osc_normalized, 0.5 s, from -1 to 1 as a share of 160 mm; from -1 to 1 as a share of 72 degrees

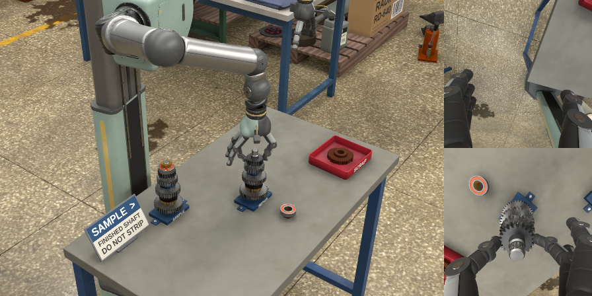R 525 -224 986, 0 0 -100, -87 -49 0, 45, tips 0 -34 144, 23 78 145, 0 29 146, -23 78 145. L 452 402 1106, -1 0 -100, 0 -100 0, 126, tips 0 76 145, 23 -74 147, 0 -74 147, -23 -74 147. Base. Camera 1088 -1655 2048, -35 75 -56, 91 43 0

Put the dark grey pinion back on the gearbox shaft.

[0.002, 0.003, 0.008, -0.001, 0.002, 0.004, 0.23, 0.000, -0.174, 0.049, 0.000, 0.000, 0.000, 0.000, 0.246, 0.100, 0.000, 0.000, 0.000, 0.000, 0.000, 0.000, 0.000, 0.000, 0.000, -1.00, 0.000, 0.000, 0.000, 0.000, 0.000, 0.000, 0.000, 0.000, 0.000, 0.000, 0.000, 0.000, 0.000, 0.000, 0.000]
